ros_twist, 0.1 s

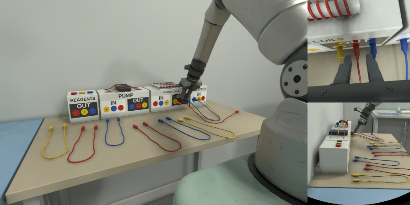R 703 -248 864, 49 -2 -87, -5 -100 0, 26. Camera -57 323 1072, 87 -42 -25, -44 -90 1

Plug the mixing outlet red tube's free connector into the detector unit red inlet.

twist: {linear: {x: -0.110, y: -0.102, z: 0.036}, angular: {x: 0.00, y: -0.01, z: -0.68}}
gripper: {position: 0.026}
